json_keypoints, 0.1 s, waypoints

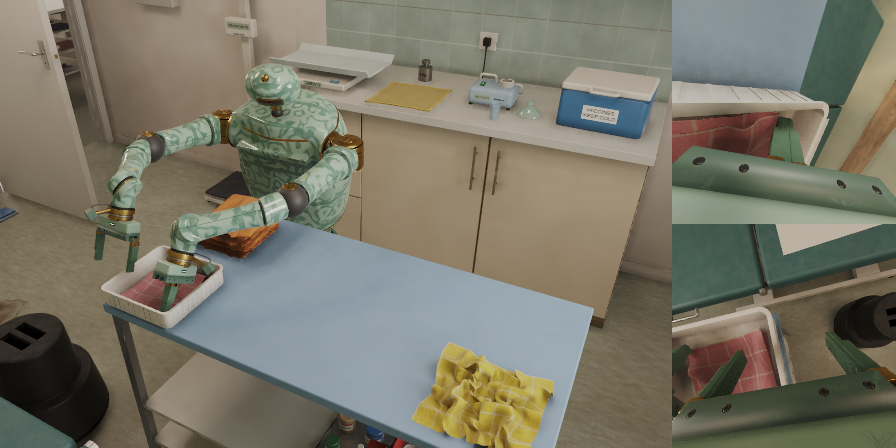R 765 -130 89, 42 0 -91, 0 -100 0, 110. L 798 74 31, 58 0 -82, 82 2 58, 0. Base. Camera 1595 1050 1001, -74 -43 -52, -49 87 -2
{"right": {"points": [714.7, -129.6, 198.1, 765.0, -64.8, 89.2, 765.7, -194.5, 89.5]}, "left": {"points": [728.4, 74.7, 128.5, 805.9, 74.6, 36.3, 789.5, 74.2, 24.8]}, "base": [0.0, 0.0, 0.000]}

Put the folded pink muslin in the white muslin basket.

{"right": {"points": [714.2, -129.9, 198.4, 764.7, -65.0, 89.5, 765.3, -194.8, 89.8]}, "left": {"points": [724.3, 72.0, 150.7, 800.4, 71.7, 57.3, 783.8, 71.5, 46.0]}, "base": [-0.2, -0.1, 0.000]}
